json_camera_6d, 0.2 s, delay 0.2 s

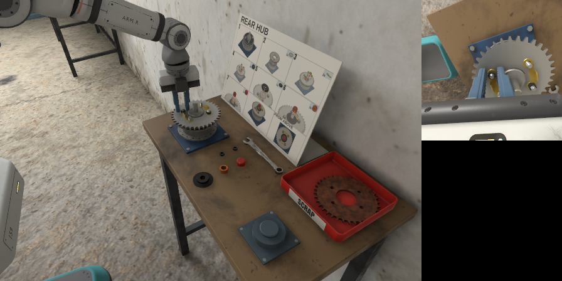R -87 -103 912, 4 76 65, 96 -20 18, 19. Base. Camera 605, -4 -76 -65
{"arm": {"position": [-0.087, -0.103, 0.912], "rotation": [-0.270, -0.614, 0.742, 0.962, -0.204, 0.181], "gripper": 0.019}, "base": [0.000, 0.000, 0.000]}

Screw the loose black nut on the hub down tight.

{"arm": {"position": [-0.089, -0.102, 0.910], "rotation": [-0.854, -0.312, 0.416, 0.518, -0.568, 0.640], "gripper": 0.010}, "base": [0.000, 0.000, 0.000]}
